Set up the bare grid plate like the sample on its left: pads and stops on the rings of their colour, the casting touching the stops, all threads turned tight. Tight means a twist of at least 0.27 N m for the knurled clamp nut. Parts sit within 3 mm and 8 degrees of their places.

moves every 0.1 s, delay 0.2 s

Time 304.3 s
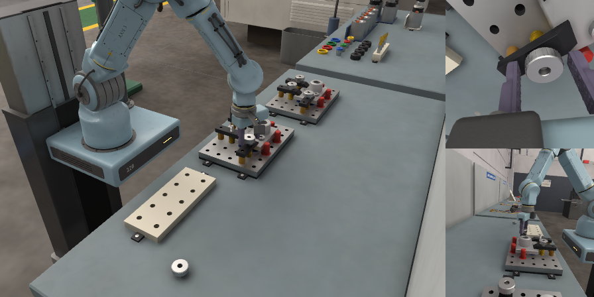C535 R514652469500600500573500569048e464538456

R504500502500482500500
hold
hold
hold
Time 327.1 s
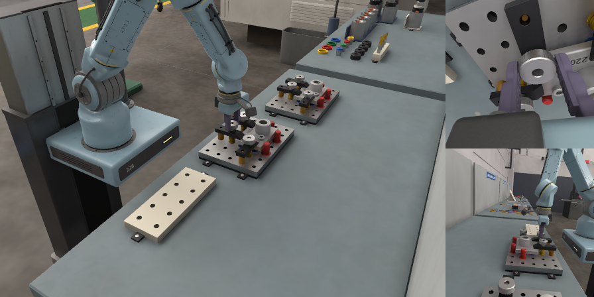C535 R503652489500600500558500582035e462534464

R498501508500557500500
R500501508500557500500
R501501508501556500500
R503501507501557500500
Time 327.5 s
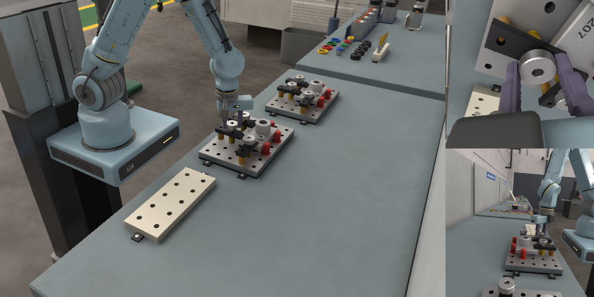C535 R502652492499600500600501504035e462531474

R505501507500557500500
R506501505500557500500
R508501504500557500500
R509501502500557500500
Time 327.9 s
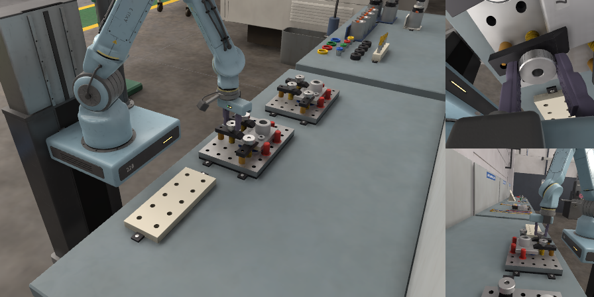C535 R503652495500600500569500428035e462530483

R509501501500556500500
R509501499500557500500
R509501497501557500500
R508501495501557500500
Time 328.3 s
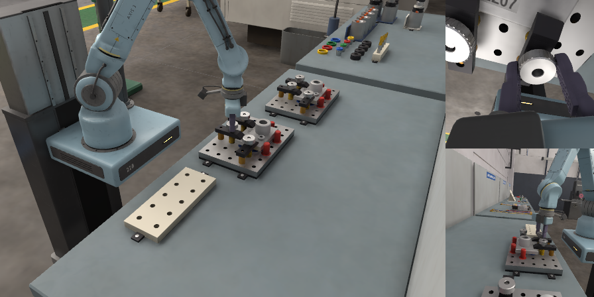C535 R506652496499600500492500400035e463531492

R507501493501557500500
R505501492500557500500
R504501491500557500500e503505519
R502501491500556500500e503505519
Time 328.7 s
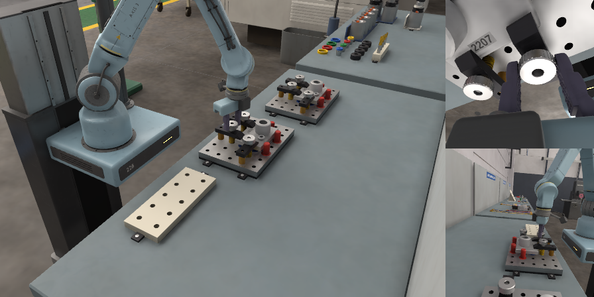C535 R509652495499600500426499433035e465532499

R500501490500556499500e503505517
R498501490500557500500
R497501491500557500500
R495501492500557500500
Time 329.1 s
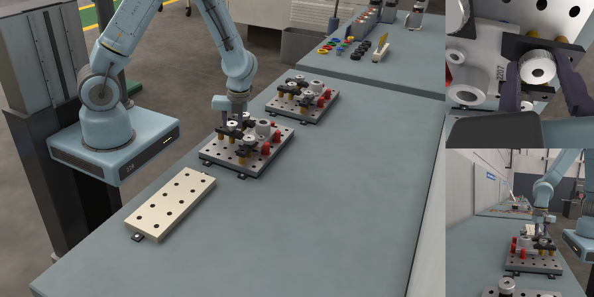C535 R510652492499600500401499512035e466534507

R494501493500556500500
R492501495500556500500
R492501496500556500500
R491501498500556501500
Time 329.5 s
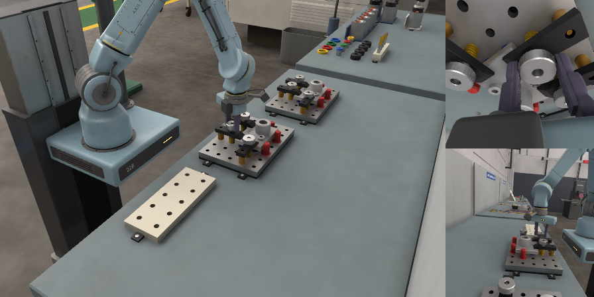C535 R508652488500600500454500589035e466536515

R491501500500555501500
R493501501500544500500
R495501501500532500500
R497501500500517500500
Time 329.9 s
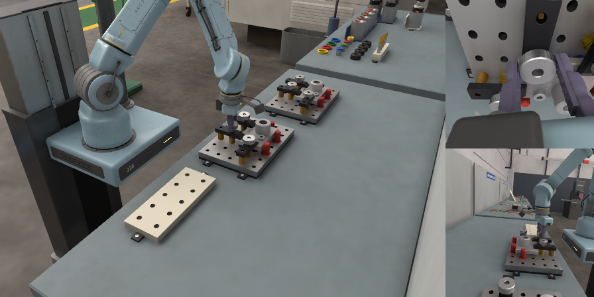C535 R505652488499600500525500597035e466541526

R499501499500506500500
hold
R500501499
R500502499500500500513
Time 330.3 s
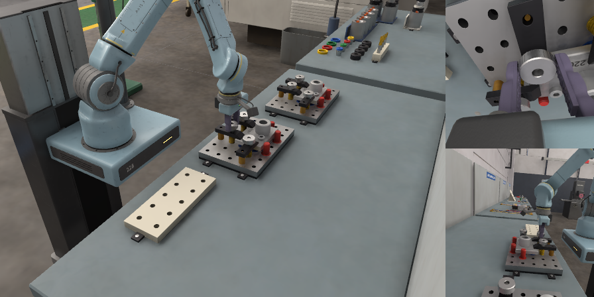C535 R504652488500600500553500585035e466543531

hold
hold
R500500500
R500499500500498500500
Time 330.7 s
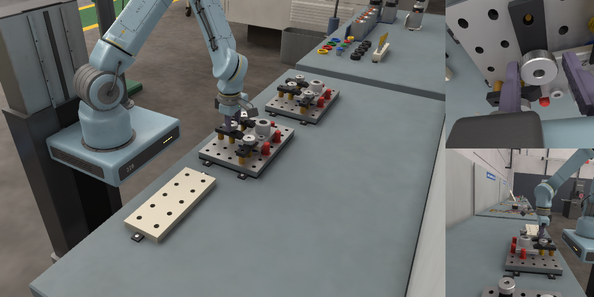C535 R504652488500600500553500585048e466543531

R501499496500488500500
R502499493500475500500
R506499495500461500500
R509499498500450500500
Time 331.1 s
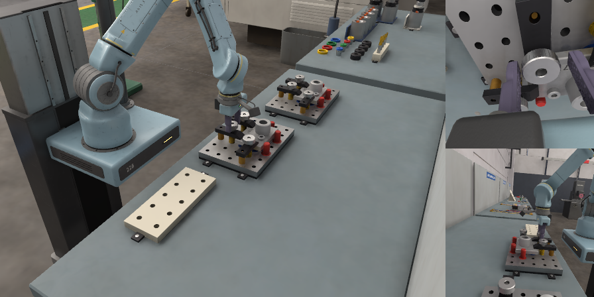C535 R504652487500600500542500591048e466542529

R511500500500445500500
R511500502500444500500
R510500505500444500500
R509499507500445500500
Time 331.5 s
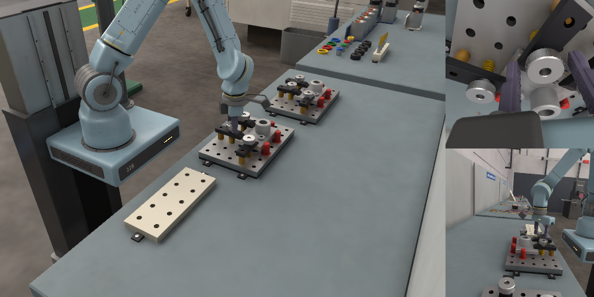C535 R508652486499600500468500595048e467538519

R507500509500444500500
R506500510500444500500
R503500511500445500500
R500500512500445500500
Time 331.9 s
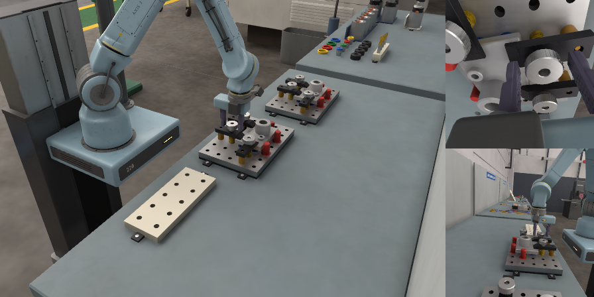C535 R511652489500600500412500547048e467536510

R498500511500445500500
R496500510500445500500
R494500509500445500500
R492500508500444500500
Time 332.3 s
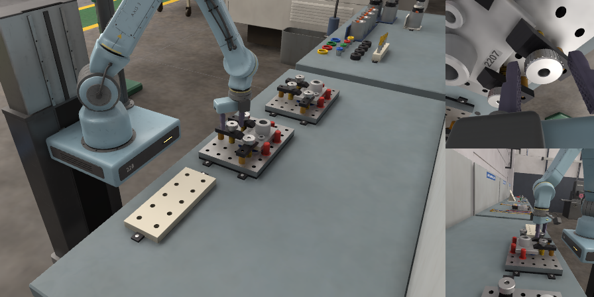C535 R511652494500600500411500455048e466534503

R491500506500444500500
R489500504499445500500
R488500502499445500500
R489500500500444500500
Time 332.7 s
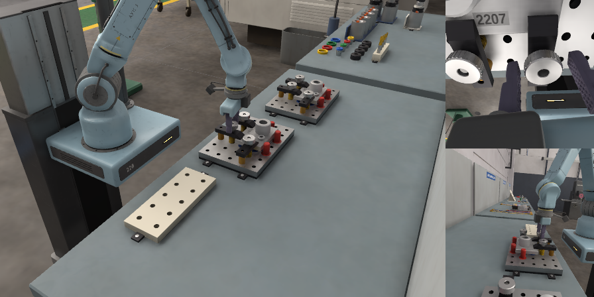C535 R508652497499600500475500403048e465532496

R489500496500445500500
R490500494500445500500
R491500493500444500500
R493500491500445500500
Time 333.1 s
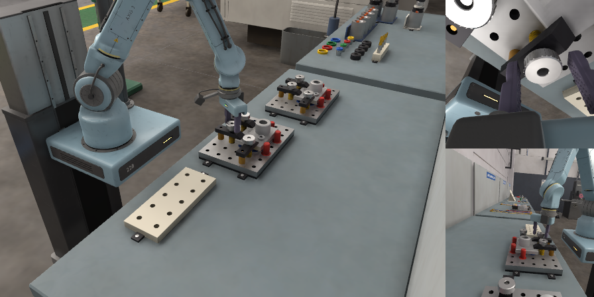C535 R503652497500600500556500417048e463530488

R495500489500445500500
R498500488500444500500
R500501489500445500500
R502501489500445500500
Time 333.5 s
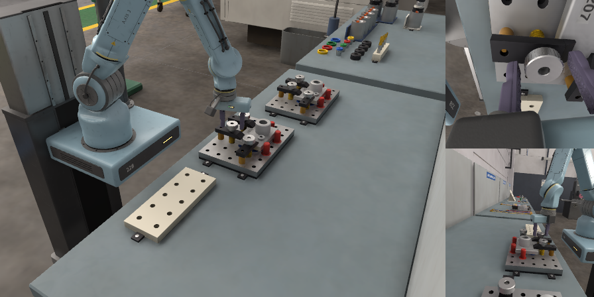C535 R500652493500600500599500488048e461530478

R505500489500444500500
R507500490500444500500
R509500493500445500500
R509500495500448500500
